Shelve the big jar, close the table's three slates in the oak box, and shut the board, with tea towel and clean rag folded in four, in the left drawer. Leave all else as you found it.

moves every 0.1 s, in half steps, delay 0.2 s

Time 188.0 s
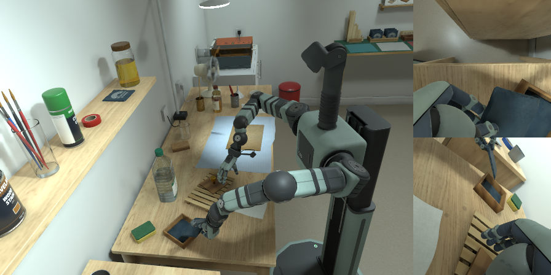C532 R504740540500600500422500437080t513491604i518587605m503588605r489588602e555676616 L466736463441546567470411535000t513466604i517454605m501456605r490458601e534645419

R500496533500506500500m500501500 L452502539491498496500
R499496530500508500500i500502500 L458502537494500495500
R500496522m500501500 L466500528495500496500
R500496513500504500500 L479498516
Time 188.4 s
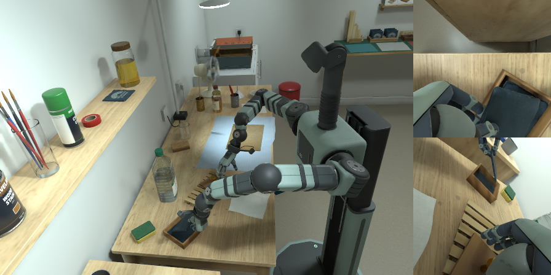C532 R504739547500600500419500441080t513490603i518587605m503589605r489590602e560674618 L455737473443553563466415540000t513466604i517454605m501456605r490458601e529651434

L493498505
R503498499502500501500 Lt499467479i498524486
hold
hold
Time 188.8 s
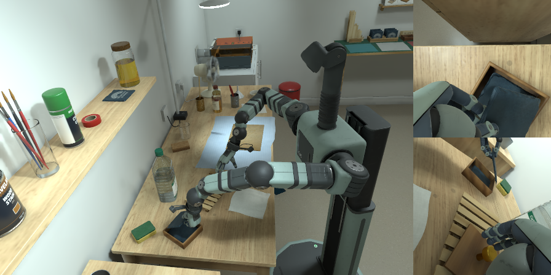C532 R503739550500600500417500444080t513490603i518589604m503590605r489590602e562674619 L451737476444555562464416542000t513466604i517454605m501456605r490458601e528653438

L503498499500500500500
hold
R502498496
hold
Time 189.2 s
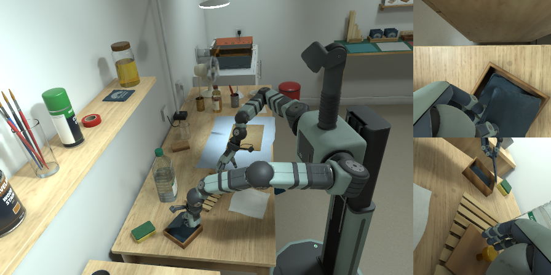C532 R503739550500600500418500443080t513490603i518589604m503590605r489590602e562674619 L451737476444555562464416542000t513466604i518454605m501456605r490458601e528653438

hold
Li498523487m503512493
hold
hold
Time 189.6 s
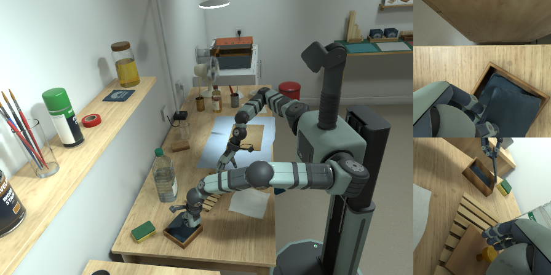C532 R503739550500600500418500443080t513490603i518589604m503590605r489590602e561674619 L451737476444555562464416542000t513466604i518454605m501456605r490458601e528653438

L501500498500504500500m500511494
L499504497498508499500
L500508500498510499500
L500508500500510500500m502512493
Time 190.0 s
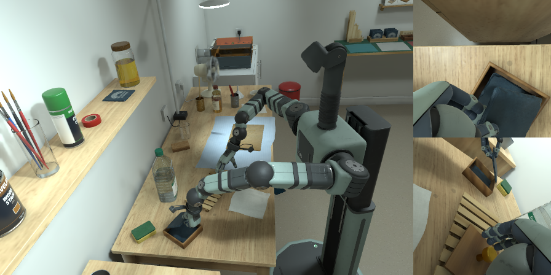C532 R503739550500600500418500443080t513490603i518589604m503590605r489590602e561674619 L451737476446555563465417543000t513466604i518454605m503456605r490457601e527654439

L500508500500510500500
L499508497498508499500
L501504498498506499500t499467480m499510495
L503500499
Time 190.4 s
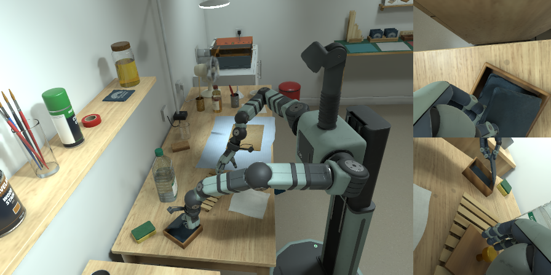C532 R503739550500600500418500443080t513490603i518589604m503590605r489590602e561674619 L451740476451556566468417546000t513466604i517454605m505456605r490457602e527657441

hold
L503498499502500501500m502512493
Lm503513492
hold
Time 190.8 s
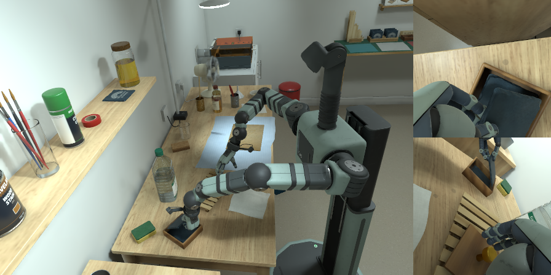C532 R503739550500600500418500443080t513490603i518589604m503590605r489590602e561674619 L451741477452557567468418547000t512466604i517454605m501456605r490457602e527657441

L502500496m501511494
L502502496
L503506495502500501500m499510495
L503510495t499466479m497508495
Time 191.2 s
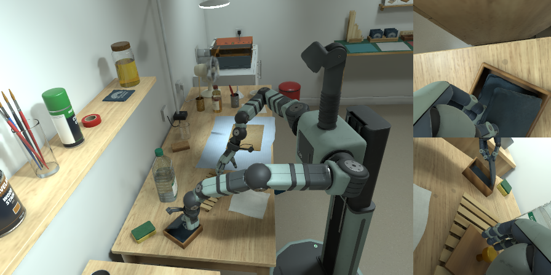C532 R503739550500600500418500443080t513490603i518589604m503590605r489590602e561674619 L450741476452557567468418547000t513466604i518455605m506456605r490457602e526658441

L502512496501500503500
L504514497503500504500m500511494r500504498
L504514497
L504512497501500503500
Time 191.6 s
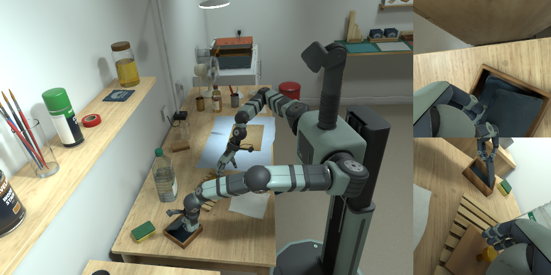C532 R503739550500600500418500443080t513490603i518589604m503590605r489590602e561674619 L450743476452555568469417546000t512466604i517455605m504455605r490456602e526660440

L503512499501500503500t501466479m498510495
L505512498
L504510497502500501500
L503508499
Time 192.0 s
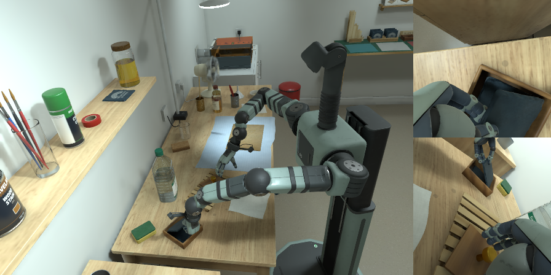C532 R503739550500600500418500443080t513490603i518589604m503590605r489590602e561674619 L450747476451554568470416545000t512467604i518455605m507455605r489456602e526662440

L503504499501500503500
hold
hold
hold
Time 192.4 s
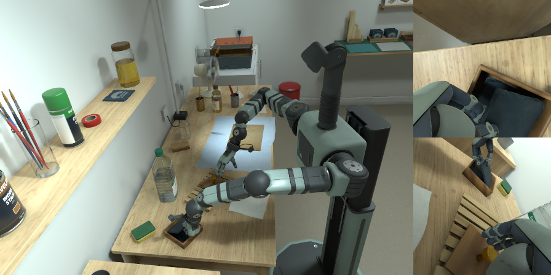C532 R503739550500600500418500443080t513490603i518589604m503590605r489590602e561674619 L450749476451553569471415545000t512466604i518455605m507455605r489456602e526663439

hold
L504498497
L506498496
Lt502466480i498522488m498511494r501505498
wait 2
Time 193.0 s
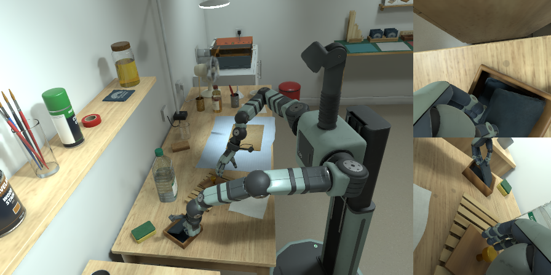C532 R503739550500600500418500443080t513490603i518589604m503590605r489590602e561674619 L450748476450553569471415545000t512467604i518455605m507455605r490456602e526663439

L501496498497500496500t500478490i499514494m497507497r500503499
L500496500495500493500t499496498i500502499m499501499r500501500
R503498499 L498494504492500489500t499500500i499499500m500499500r500499500
L498492504488500488500i496500500m501500500r500500499
L496492503488500488500i498501500r500499500
